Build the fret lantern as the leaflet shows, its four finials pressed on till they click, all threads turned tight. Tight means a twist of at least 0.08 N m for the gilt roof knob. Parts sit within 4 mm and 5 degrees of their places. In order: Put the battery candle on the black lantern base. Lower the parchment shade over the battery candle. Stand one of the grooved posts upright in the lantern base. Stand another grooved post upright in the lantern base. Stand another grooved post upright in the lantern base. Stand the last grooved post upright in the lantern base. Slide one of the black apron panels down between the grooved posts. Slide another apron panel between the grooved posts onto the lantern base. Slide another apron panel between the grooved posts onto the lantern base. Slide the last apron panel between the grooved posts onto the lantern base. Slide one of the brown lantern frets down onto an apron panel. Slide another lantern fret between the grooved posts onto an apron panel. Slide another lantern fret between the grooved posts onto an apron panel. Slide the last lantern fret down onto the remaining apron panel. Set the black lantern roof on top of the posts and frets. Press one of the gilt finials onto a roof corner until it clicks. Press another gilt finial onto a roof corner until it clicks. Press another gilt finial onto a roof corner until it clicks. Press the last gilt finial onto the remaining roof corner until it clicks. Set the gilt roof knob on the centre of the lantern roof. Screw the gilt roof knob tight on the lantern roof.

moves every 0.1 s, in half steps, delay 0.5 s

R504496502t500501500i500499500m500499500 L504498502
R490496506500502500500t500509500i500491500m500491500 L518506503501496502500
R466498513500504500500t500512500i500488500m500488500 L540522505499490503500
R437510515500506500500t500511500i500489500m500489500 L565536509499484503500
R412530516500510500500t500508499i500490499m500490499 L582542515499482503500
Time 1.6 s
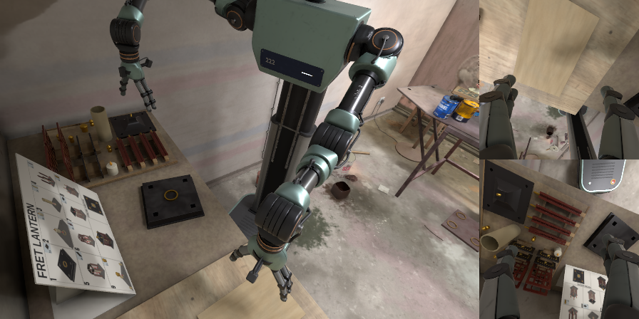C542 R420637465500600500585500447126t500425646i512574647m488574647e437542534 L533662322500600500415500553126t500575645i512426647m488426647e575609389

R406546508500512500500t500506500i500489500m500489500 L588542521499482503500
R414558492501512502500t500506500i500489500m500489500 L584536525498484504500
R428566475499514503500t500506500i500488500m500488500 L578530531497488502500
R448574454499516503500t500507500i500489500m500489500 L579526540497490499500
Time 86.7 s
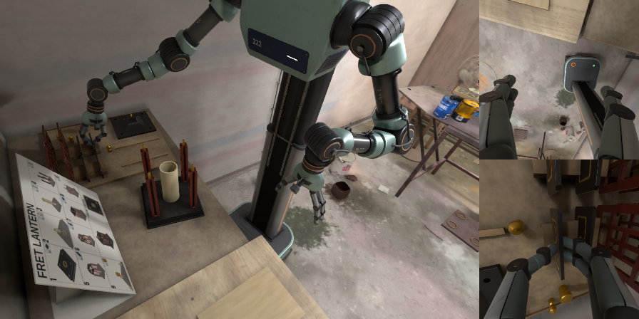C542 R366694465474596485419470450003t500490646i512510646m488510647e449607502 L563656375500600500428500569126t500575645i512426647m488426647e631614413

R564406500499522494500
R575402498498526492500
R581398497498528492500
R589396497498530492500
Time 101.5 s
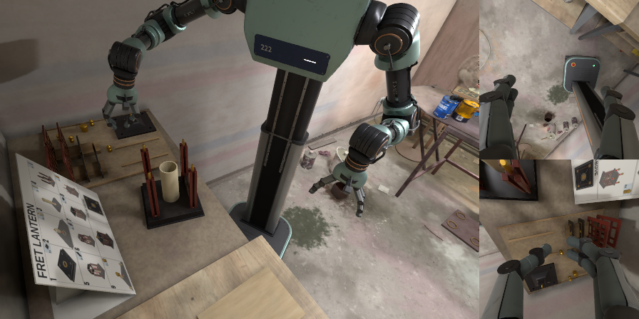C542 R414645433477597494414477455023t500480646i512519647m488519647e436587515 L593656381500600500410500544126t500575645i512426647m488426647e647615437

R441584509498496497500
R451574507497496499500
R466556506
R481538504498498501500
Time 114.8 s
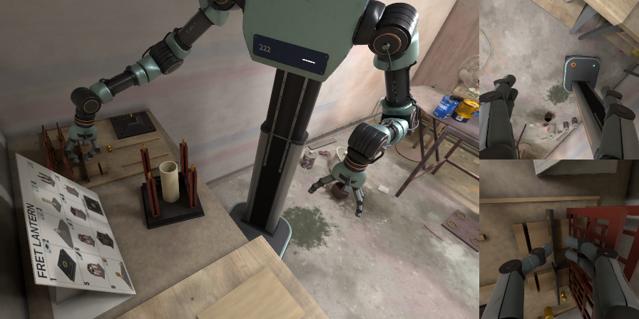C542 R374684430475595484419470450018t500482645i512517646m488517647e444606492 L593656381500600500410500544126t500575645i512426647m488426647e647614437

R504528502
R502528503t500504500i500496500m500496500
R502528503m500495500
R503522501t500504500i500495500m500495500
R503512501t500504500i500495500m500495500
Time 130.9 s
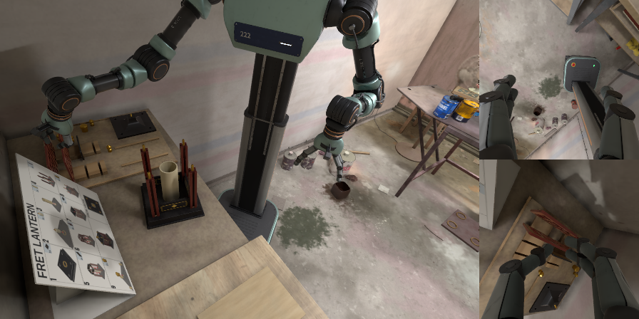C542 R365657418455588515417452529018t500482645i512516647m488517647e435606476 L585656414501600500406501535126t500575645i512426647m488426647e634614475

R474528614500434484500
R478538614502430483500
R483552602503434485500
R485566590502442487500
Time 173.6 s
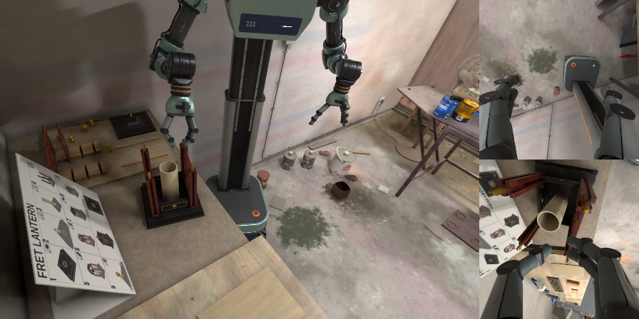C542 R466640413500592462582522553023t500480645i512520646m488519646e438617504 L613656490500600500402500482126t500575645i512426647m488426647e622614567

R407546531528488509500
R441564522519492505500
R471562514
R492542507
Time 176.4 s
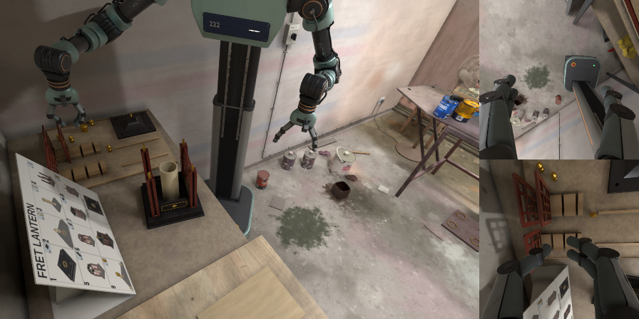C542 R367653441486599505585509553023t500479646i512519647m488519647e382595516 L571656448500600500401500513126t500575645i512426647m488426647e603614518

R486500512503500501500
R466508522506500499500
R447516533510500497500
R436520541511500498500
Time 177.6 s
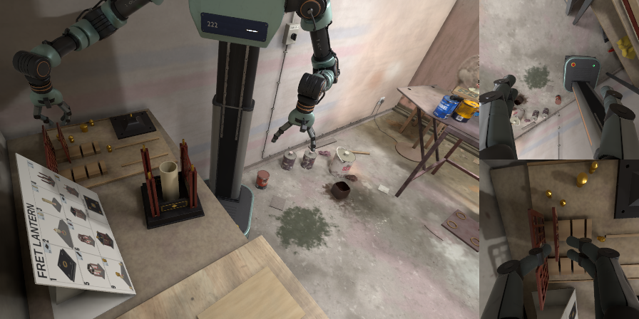C542 R348661451489598517585500552023t500479646i512519647m488519647e379591516 L569656447500600500401500513126t500575645i512426647m488426647e602614518

R500508504498500501500
R499520505t500504500i500495500m500496500
R500526504t500505500i500494500m500495500
R500526500t500505500i500494500m500495500
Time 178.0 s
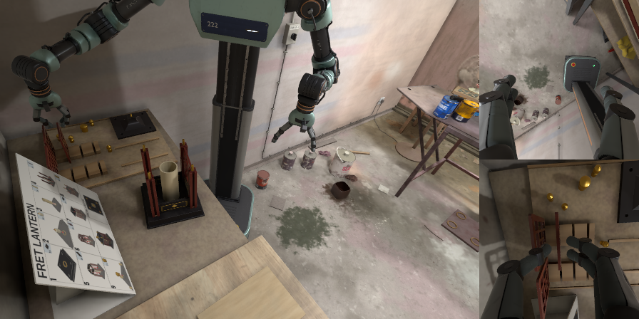C542 R346664452489598518585500553023t500479646i512519647m488519647e381593515 L569656447500600500401500513126t500575645i512426647m488426647e602614518

R500524500t500505500i500494500m500495500
R501520502t500505500i500494500m500495500
R501510502t500505500i500494500m500495500
Rt500505500i500494500m500495500
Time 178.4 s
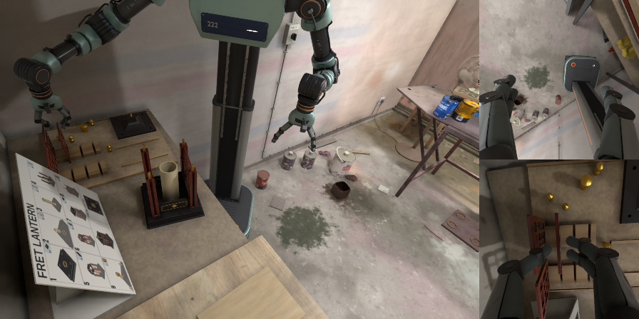C542 R346667453489598518585500553019t500481646i512517647m488518647e382594515 L569656447500600500401500513126t500575645i512426647m488426647e602614518

R502498503t500503500i500497500m500494500
Rt500500499i500499499m500494500
Rt500504498i500495498m500497499
Rt500510496i500492497m500495497
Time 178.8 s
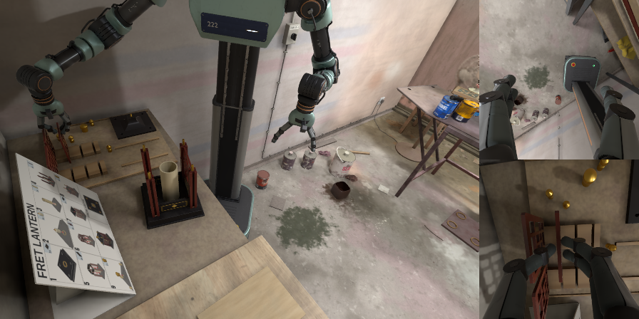C542 R346673452489598518585500553007t500487646i512510647m488512647e384598513 L569656447500600500401500513126t500575645i512426647m488426647e602614518

R501496502t500515493i500489495m500492495
R501478502i500489495
R503456501500502500500m500491496
R510442497500510500500t500513494
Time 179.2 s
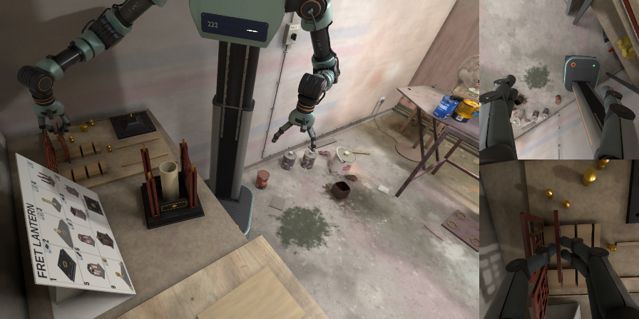C542 R346673452489598518585500553003t500488646i512509647m488508648e384598513 L570656447500600500401500513126t500575645i512426647m488426647e602614518

R518438492500524500500
R532432484500544500500
R546430476499562498500
R557422467499578498500
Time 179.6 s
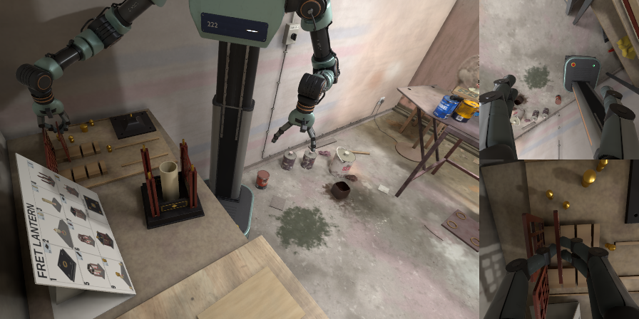C542 R346670452489598518585500552001t500490645i512507647m488508647e384597513 L569656447500600500401500513126t500575645i512426647m488426647e602615518

R565418465501588497500
R567420464501592497500
R568424465499592498500
R568424465499592498500
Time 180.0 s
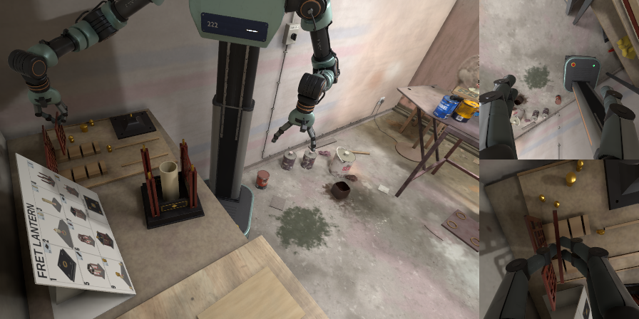C542 R351657450493598520595500531001t500490645i512507647m488508647e380592514 L569656447500600500401500513126t500575645i512426647m488426647e602614518

R563428468501588497500
R564428467501590497500
R564430467499590498500
R564432467499588498500m500490495
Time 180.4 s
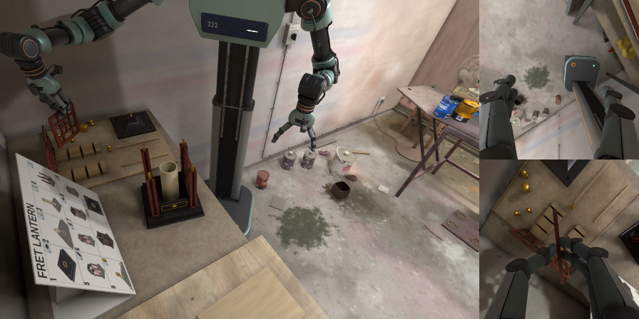C542 R364640442507598519595499468001t500490645i512507647m488508647e379590508 L569656447500600500401500513126t500575645i512426647m488426647e602615518

R564430467498588497500
R559438470498580497500
R549448476501568497500
R537464483501550497500
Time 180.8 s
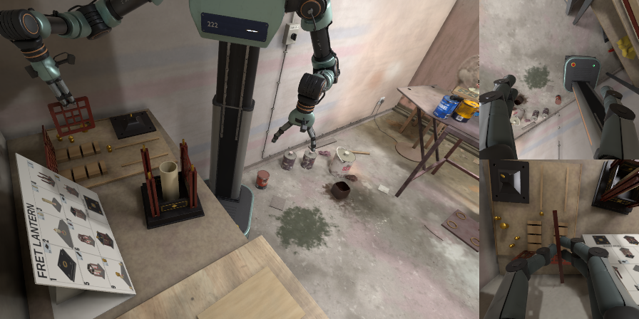C542 R378625434518598510556498417001t500490645i512507647m488508647e377587505 L569656447500600500401500513126t500575645i512426647m488426647e602614518

R526474489499536498500
R516484495500520500500
hold
R501498502
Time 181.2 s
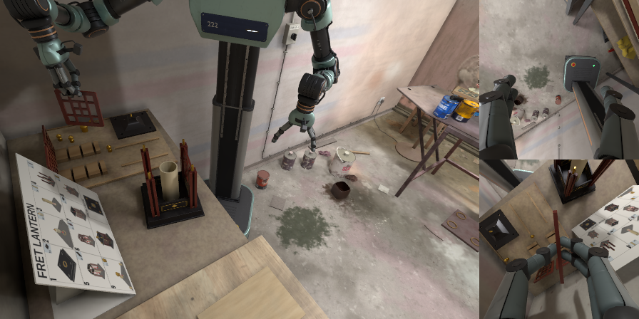C542 R391612427521598497499497400001t500490645i512507647m488508646e377585503 L569656447500600500401500513126t500575645i512426647m488426647e602614518

hold
hold
B499500505
B498499516
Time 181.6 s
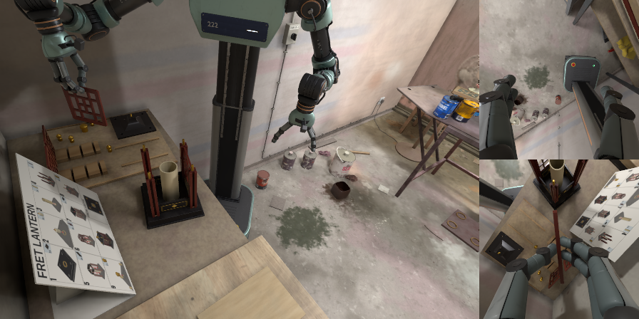C542 R396607424521598492476497403001t500490645i512507647m488508646e378586499 L569656447500600500401500513126t500575645i512426647m488426647e602614518

B495498531
B493498543
B492497555
B491497563
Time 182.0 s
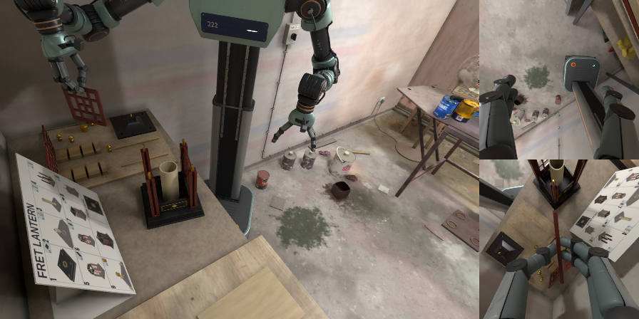C542 R396607424521598492476497403001t500490645i512507647m488508646e378587499 L569656447500600500401500513126t500575645i512426647m488426647e602614518

B489496569
B488496573
B489496575
B489496576
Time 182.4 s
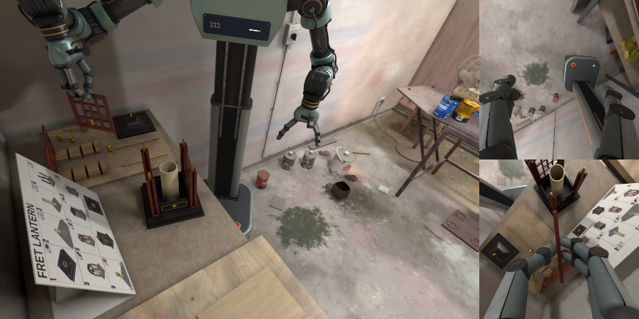C542 R406607415522597494486497401001t500490645i512507647m488508646e380587491 L576656456500600500400500503126t500575645i512426647m488426647e602614528

B490496570
B491497563
B492497556
B493498544
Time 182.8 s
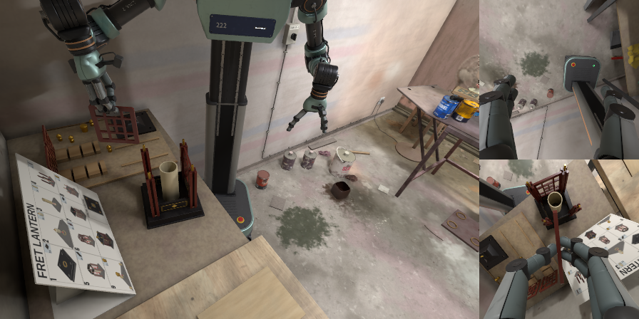C542 R430607401522598499507497400001t500490645i512507647m488508646e388587470 L588656477500600500402500482126t500575645i512426647m488426647e598614551

B495499531
B497500518
hold
hold
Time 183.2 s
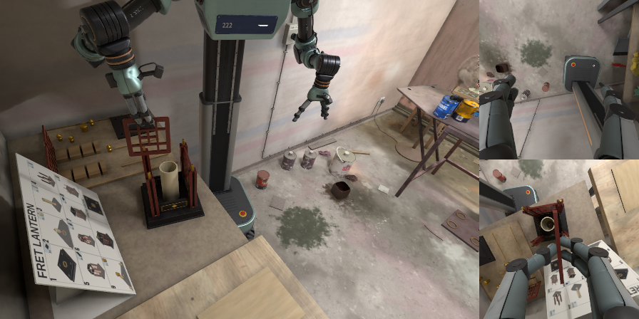C542 R455607393522598503527497404001t500490645i512507647m488508646e401587451 L594656499500600500407500462126t500575645i512426647m488426647e589614574

hold
hold
hold
hold
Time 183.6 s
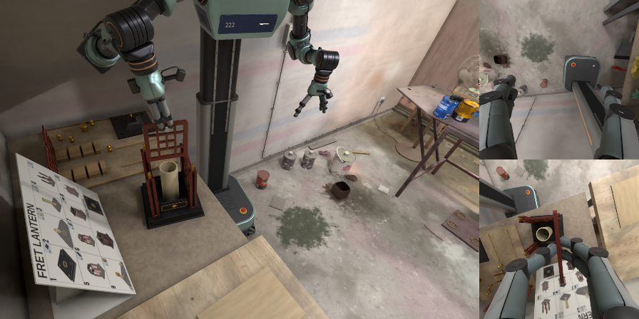C542 R465607391521598505535497406001t500490645i512507647m488508646e409587443 L596656508500600500411500455126t500575645i512426647m488426647e583614585

hold
hold
hold
R501514502501498502500
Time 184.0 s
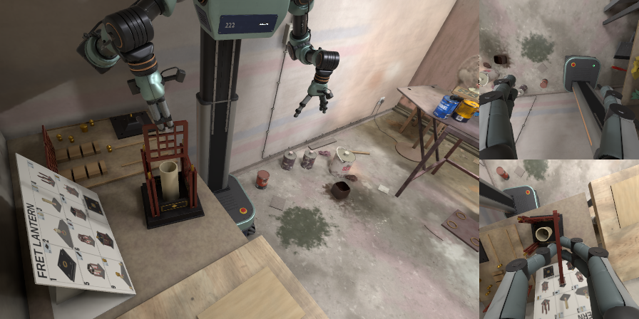C542 R465607391522597505535497406001t500490645i512507647m488508646e409587443 L596656508500600500411500455126t500575645i512426647m488426647e583614584

R504530502504496502500
R505534504504496502500
R502528503
R500516504501498502500
hold
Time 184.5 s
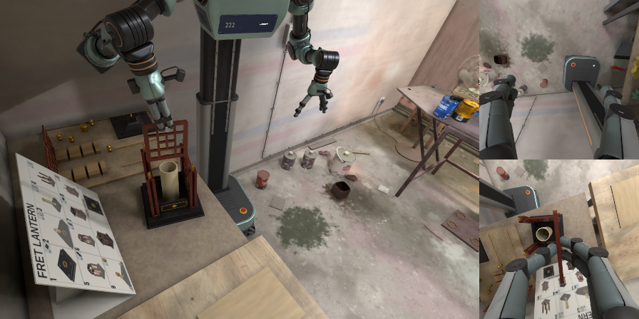C542 R465607391522598505535497406001t500490645i512507647m488508646e408587443 L596656508500600500411500455126t500575645i512426647m488426647e583614584

hold
hold
hold
hold
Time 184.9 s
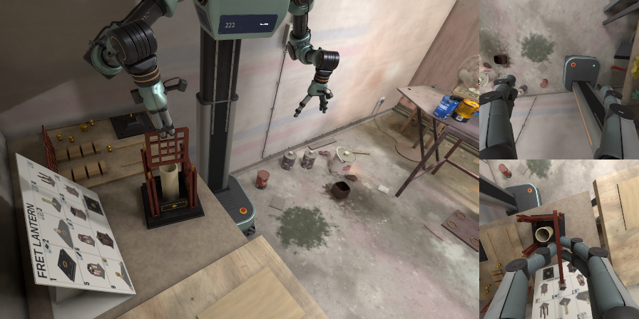C542 R466614391520598508537500407001t500490645i512507647m488508646e412591444 L596656508500600500411500455126t500575645i512426647m488426647e583614584

R501498502495504496500
R502500503493506492500
R500508504493506492500
R500518504494506494500
R500524504
R499524503
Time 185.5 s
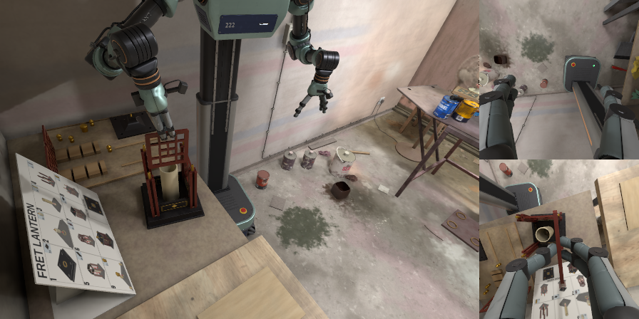C542 R466615391519598508538500407001t500490645i512507647m488508646e412592444 L596656508500600500411500455126t500575645i512426647m488426647e583614584

R501516502
hold
hold
hold
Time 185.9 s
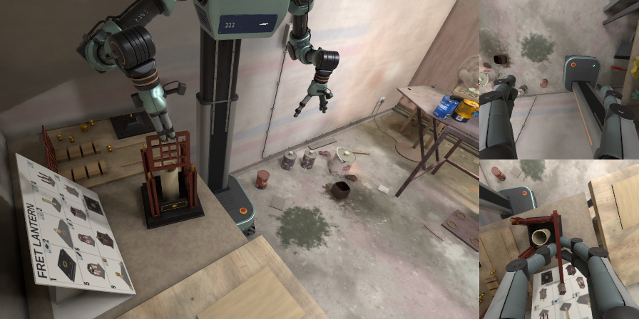C542 R466617391524597503534494406001t500490645i512507647m488508646e406588447 L596656508500600500411500455126t500575645i512426647m488426647e583614585

hold
hold
hold
R499502503t500512495i500488495
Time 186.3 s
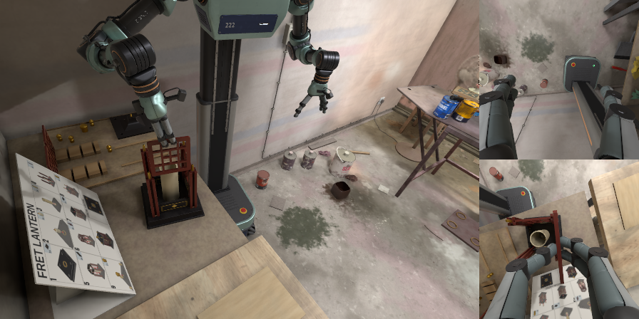C542 R466621391525597503533494406001t500490645i512507647m488508646e405590449 L596656508500600500411500455126t500575645i512426647m488426647e583614584

R499504505
R499506505
R500508504
R499508503
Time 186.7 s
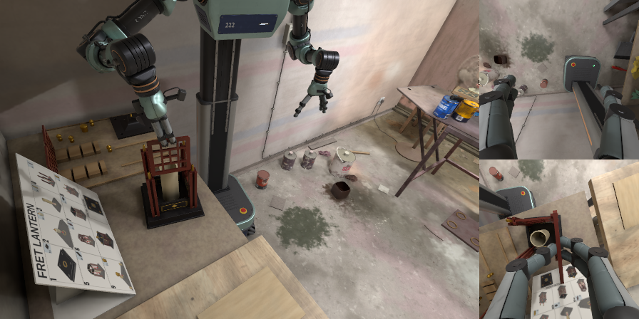C542 R466621391525597502533494406001t500490645i512507647m488508646e405590449 L596656508500600500411500455126t500575645i512426647m488426647e583614584

R499508503
R499508503
R501508502
R501506502
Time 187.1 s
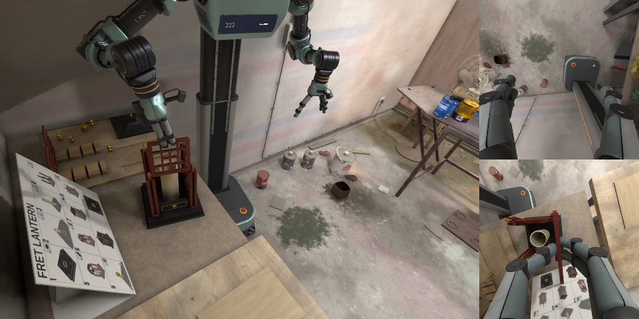C542 R466622391525597502533494406001t500490645i512507647m488508646e405589449 L596656508500600500411500455126t500575645i512426647m488426647e583614584

R500506504
R500504504
hold
hold
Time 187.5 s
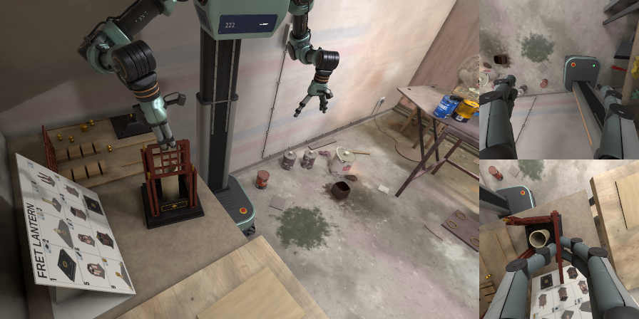C542 R466624391525597502533494406001t500490645i512507647m488508646e405591450 L596656508500600500411500455126t500575645i512426647m488426647e583614584

hold
R499516503
R499534503
R499544503
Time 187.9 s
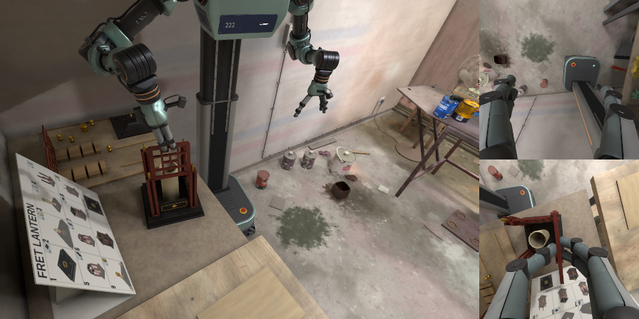C542 R466626391525597502533494406001t500490645i512507647m488508646e405591451 L596656508500600500411500455126t500575645i512426647m488426647e583614584

R501544502
R501548502
R499544503
R499544503
R500546504
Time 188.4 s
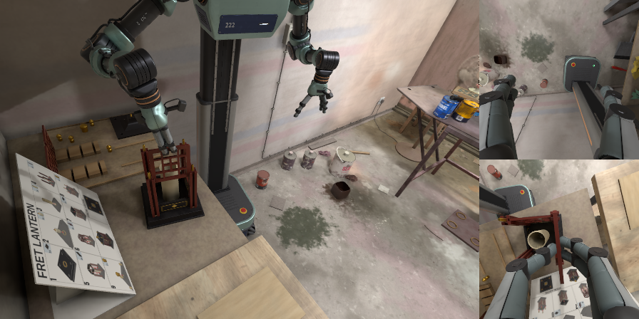C542 R466630391525597503533494406001t500490645i512507647m488508646e406593452 L596656508500600500411500455126t500575645i512426647m488426647e583614584

R501546502
R501542502
R499534503
R499524503
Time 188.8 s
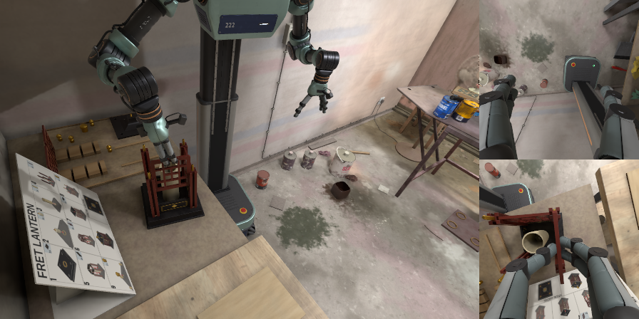C542 R466640391525597503533494406001t500490645i512507647m488508646e409598455 L596656508500600500411500455126t500575645i512426647m488426647e583614584

R501520502
R501514502
R499506503
hold
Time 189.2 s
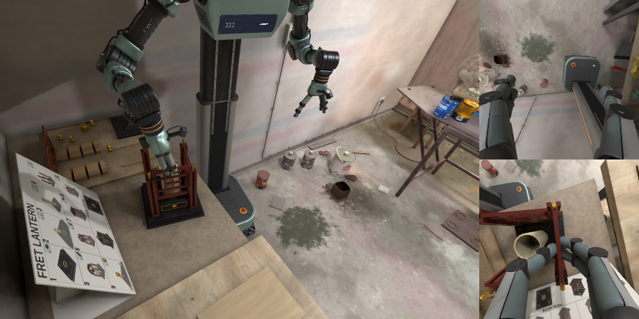C542 R466650391525597503533494406001t500490645i512507647m488508646e412604458 L596656508500600500411500455126t500575645i512426647m488426647e583614584

R499498503
hold
Rt500509496i500491496m500492497
Rt500503499i500497499m500497499
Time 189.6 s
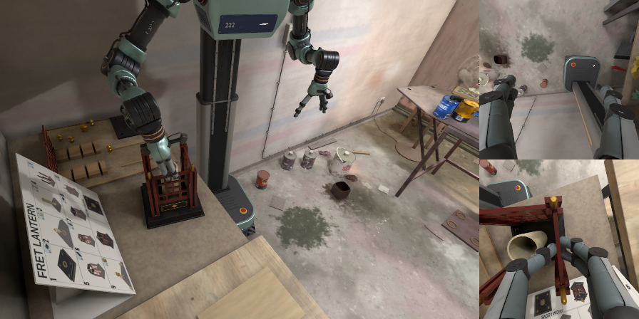C542 R466655391525597502533494406001t500490645i512507647m488508646e414606459 L596656508500600500411500455126t500575645i512426647m488426647e583614584

R501500502t500499500i500501500m500501500
Rt500498500i500502500m500502500
R499498503t500497500i500503500m500503500
R499496503t500496500i500504500m500504500
R499492503t500495500i500507500m500505500
R499474503t500497500i500505499
R497456499t500498500i500504499m500503500
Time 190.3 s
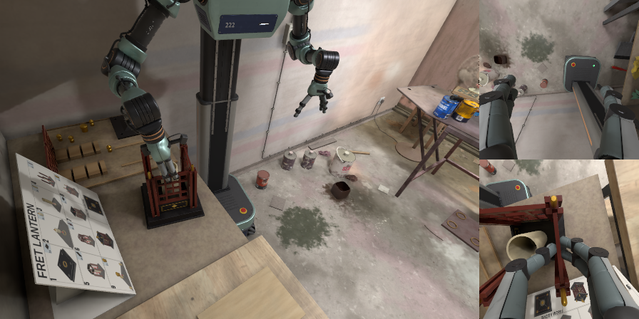C542 R466655391525597502533494406004t500488646i512509647m488509647e414606459 L596656508500600500411500455126t500575645i512426647m488426647e583614584

R489448485500506500500t500496500i500505500m500505500
R480450465500516500500
R460468435503528501500
R441484414504538502500
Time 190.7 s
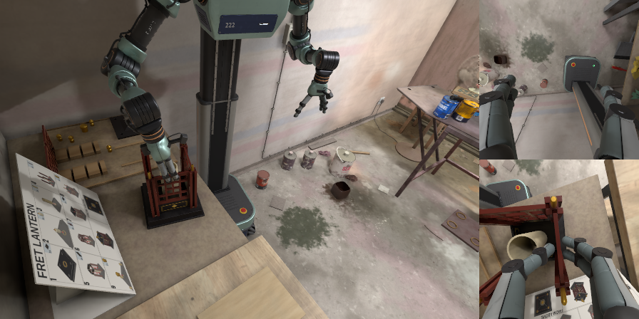C542 R466654391525597502533494406013t500484646i512514647m488514647e414606459 L596656508500600500411500455126t500575645i512426647m488426647e583614584

R434496409504540502500i500501500
R434502418501536502500
R445506437499530503500
R462504462499520503500
